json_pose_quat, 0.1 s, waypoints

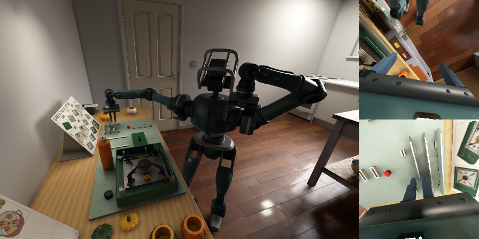R 180 -723 86, 0 0 -100, 70 -71 0, 16. L 309 171 327, 0 0 -100, 0 100 0, 110. Base. Camera 991 194 618, -83 -37 -42, -42 91 2
{"right": {"position": [0.180, -0.723, 0.086], "rotation": [0.000, -0.926, -0.378, -0.002], "gripper": 0.016}, "left": {"position": [0.309, 0.171, 0.327], "rotation": [0.000, 0.000, -1.000, 0.001], "gripper": 0.110}, "base": [0.000, 0.000, 0.000]}

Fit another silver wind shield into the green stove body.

{"right": {"position": [0.181, -0.725, 0.079], "rotation": [0.001, -0.924, -0.383, -0.006]}, "base": [0.000, 0.000, 0.001]}
